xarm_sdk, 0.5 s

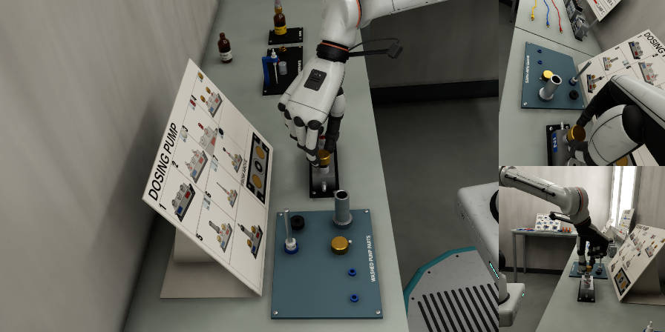R 498 -89 91, 2 0 -100, 71 70 1, 15, tips 22 40 176, 22 88 178, 10 64 89, -14 61 79, -31 59 72. Camera 636 726 793, 1 -76 -65, -99 10 -14
arm.set_servo_cartesian([497.8, -89.1, 91.4, 179.3, 0.6, 134.7])
arm.set_gripper_position(91)
arm.move_thumb(21.6, 40.1, 176.3)
arm.move_index(21.7, 88.0, 178.3)
arm.move_middle(9.7, 64.0, 88.7)
arm.move_ring(-14.0, 60.9, 79.5)
arm.move_little(-31.1, 59.4, 72.4)

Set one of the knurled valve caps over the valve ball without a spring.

arm.set_servo_cartesian([497.1, -90.0, 85.3, 179.5, 0.7, 134.7])
arm.set_gripper_position(2)
arm.move_thumb(22.7, 55.6, 172.5)
arm.move_index(23.8, 73.8, 173.9)
arm.move_middle(9.5, 63.1, 89.3)
arm.move_ring(-14.2, 61.3, 79.2)
arm.move_little(-30.4, 58.9, 72.7)
